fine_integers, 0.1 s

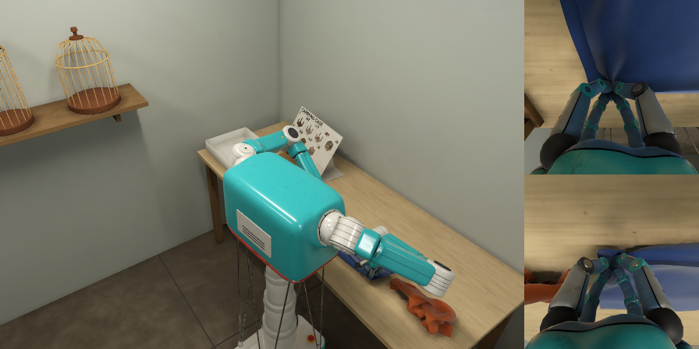R 286 -244 42, 1 -1 -100, 78 62 0, 4, tips 0 -8 124, 8 0 123, 0 9 124, -8 0 124. L 318 90 42, 1 0 -100, 62 -79 1, 4, tips 0 9 123, 8 0 123, 0 -9 123, -8 0 123. Base. Camera -733 -811 1353, 51 63 -59, 77 -64 -2
28615,-24426,4217,13625,28164,-17,390,0,-825,12379,847,0,12327,0,905,12388,-819,0,12377,31808,8990,4207,29648,10251,81,437,0,865,12266,848,0,12310,0,-912,12277,-807,0,12314,0,0,0

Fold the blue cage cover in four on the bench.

27076,-24258,3094,13619,28164,-21,0,0,1556,10720,-2286,0,9801,0,-2558,9710,2469,0,9737,30245,9298,3083,29650,10254,59,0,0,-1254,10800,-2238,0,9832,0,2147,9864,2367,0,9793,-1,0,-1
